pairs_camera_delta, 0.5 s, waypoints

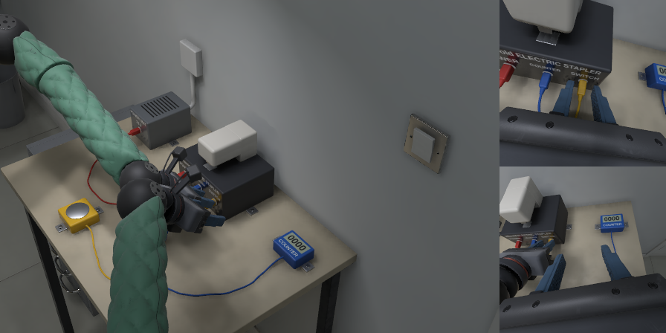R -88 95 1283, 50 15 86, 74 43 -51, 60. L -109 77 1482, 59 22 77, 60 52 -61, 30. Camera 1082, 1 -77 -64

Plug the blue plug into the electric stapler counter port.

R: position x=+0 y=+0 z=+0 | L: position x=-61 y=-53 z=-63 rotation rx=-0.1 ry=+1.4 rz=+1.2 grip=+30
